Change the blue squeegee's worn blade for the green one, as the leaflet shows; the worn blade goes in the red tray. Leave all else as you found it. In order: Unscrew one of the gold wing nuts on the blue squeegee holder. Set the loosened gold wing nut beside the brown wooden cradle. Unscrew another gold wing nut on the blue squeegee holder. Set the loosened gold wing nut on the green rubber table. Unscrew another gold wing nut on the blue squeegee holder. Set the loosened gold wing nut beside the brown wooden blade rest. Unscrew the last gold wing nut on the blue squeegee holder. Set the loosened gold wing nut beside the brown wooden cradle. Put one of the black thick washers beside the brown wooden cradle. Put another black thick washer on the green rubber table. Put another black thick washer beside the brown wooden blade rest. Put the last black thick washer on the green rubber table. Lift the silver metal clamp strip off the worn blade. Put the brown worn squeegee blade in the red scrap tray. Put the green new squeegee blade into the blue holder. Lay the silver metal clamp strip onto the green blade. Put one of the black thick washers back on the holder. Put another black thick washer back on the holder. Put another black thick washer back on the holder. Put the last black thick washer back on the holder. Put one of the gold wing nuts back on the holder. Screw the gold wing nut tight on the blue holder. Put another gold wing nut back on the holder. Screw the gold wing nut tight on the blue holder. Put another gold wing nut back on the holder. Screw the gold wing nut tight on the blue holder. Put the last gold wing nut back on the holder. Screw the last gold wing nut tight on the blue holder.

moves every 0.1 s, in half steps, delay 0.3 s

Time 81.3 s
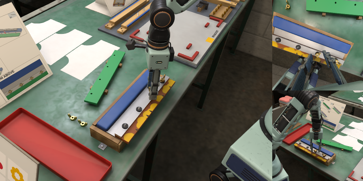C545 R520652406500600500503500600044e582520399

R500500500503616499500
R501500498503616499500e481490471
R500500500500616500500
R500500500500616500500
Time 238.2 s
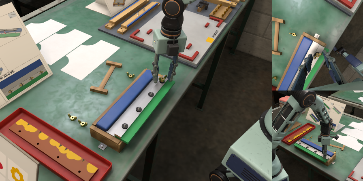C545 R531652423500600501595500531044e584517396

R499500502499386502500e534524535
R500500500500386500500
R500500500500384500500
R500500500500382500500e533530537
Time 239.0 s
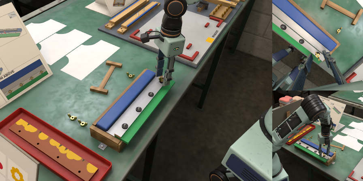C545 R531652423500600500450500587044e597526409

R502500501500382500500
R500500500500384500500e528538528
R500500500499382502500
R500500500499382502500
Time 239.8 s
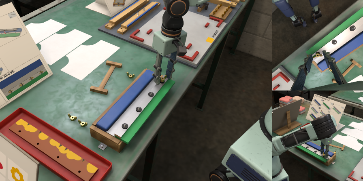C545 R531652423500600500426500433044e609542422

R500500500500452500463
hold
hold
hold
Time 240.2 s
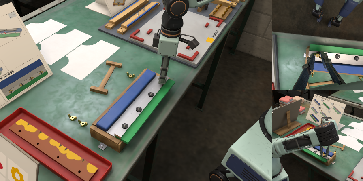C545 R531652423500600500487500401020e612549426

hold
hold
R500500500500548500500
R500500500500598500500e486470486
R500500500501614498500
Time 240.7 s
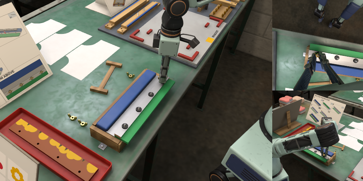C545 R531652423500600500489500401014e612550426

R500500500501614498500
R500500500501616498500e480464479
R500500500501614498500
R500500500501616498500
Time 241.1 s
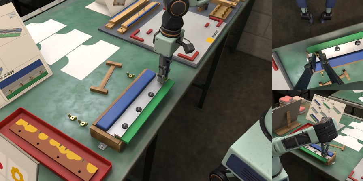C545 R531652423500600500437500423014e610544423

R500500500501616498500e475464475
R500500500501614498500
R500500500499614497500
R500502500499618497500
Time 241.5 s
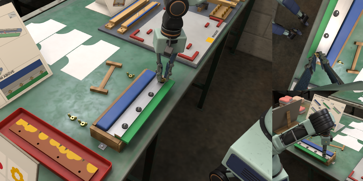C545 R531652423499600500401499488014e606536418

R500502500501614498500e470472471
R500502500501614498500
R500502500500614500500
R500502500501614498500
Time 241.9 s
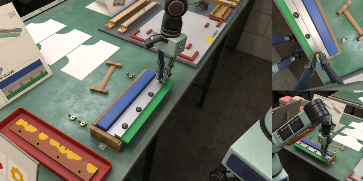C545 R531652423500600500436500577014e599528412

R500502500501614498500
R500502500501616498500e472482474
R500502500500616500500
R500502500500616500500
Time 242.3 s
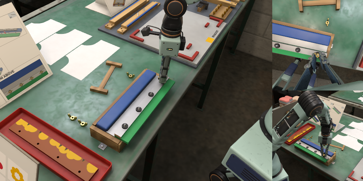C545 R531652423499600500518500598014e593522405

R500502500501614498500
R500502500499614497500
R500502500498614499500
R500502500501614498500e475492477
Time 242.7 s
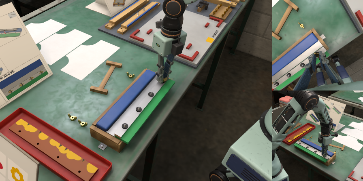C545 R531652423499600500587500549014e586518398

R500502500501616498500
R500502500501614498500
R500502500501614498500
R500502500501614498500
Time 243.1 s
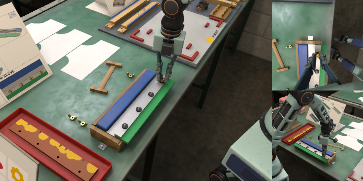C545 R531652423500600500593500464014e580516393

R500502500501606498530e479498483
R500502500500562500500
R500502500500506500500
R500500500500448500500
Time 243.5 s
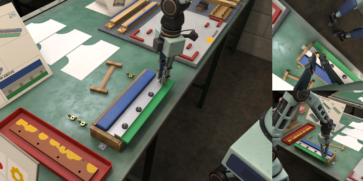C545 R531652423500600500542500409014e574515387

R500500500500404500500
R500500500500386500500
R500500500500384500500
R500500500500382500500e528508526
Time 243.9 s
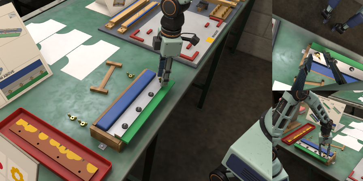C545 R531652423500600500514500401043e574515387

R500500500500384500500
R500500500499384502500
R500500500499386502500
R500500500500386500500e531512531
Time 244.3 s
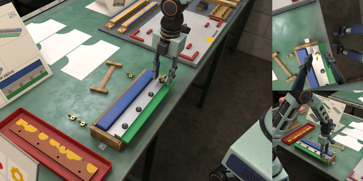C545 R531652423500600500590500456044e579516392

R500500500500384500500
R499500502500384500500
R500500500500384500500
R500500500499384502500e534522533
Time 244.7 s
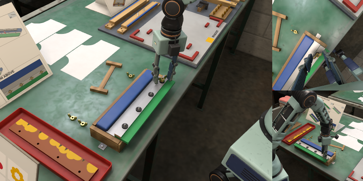C545 R531652423500600500591500542044e585518398

R502500501500384500500
R500500500500386500500
R499500497500384500500e534532535
R500502500500384500500
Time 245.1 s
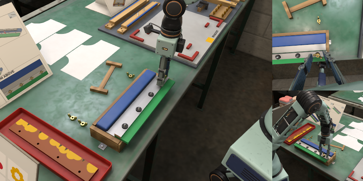C545 R531652423500600500524500597044e592522405

R502502501500384500500
R500500500500384500500
R500500500500384500500e531538531
R499500502499382502500
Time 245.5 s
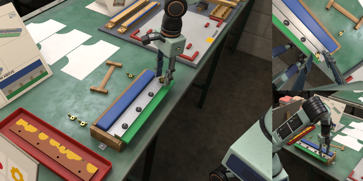C545 R531652423500600500440500580044e599528412

R500500500500384500500
R500500500500386500500
R500500500500386500500e522540526
R500500500500382500500
